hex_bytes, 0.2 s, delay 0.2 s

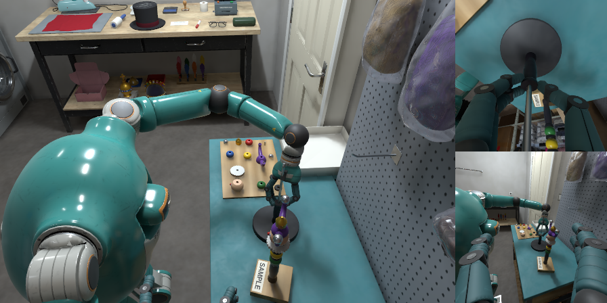R -72 523 254, 26 7 96, 96 -13 -25, 126, tips 0 -75 146, 12 74 147, -12 74 147. L 158 808 684, -15 95 -27, 87 0 -49, 19, tips 0 18 145, 12 -19 147, -12 -17 146. Base. Camera 934, -1 65 76, 100 1 0

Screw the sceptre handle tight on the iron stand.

8008008008008008000008008008008008008008008008007FC7FC8008517FF905FCF80075F77A80088E7A68008877A6800800800
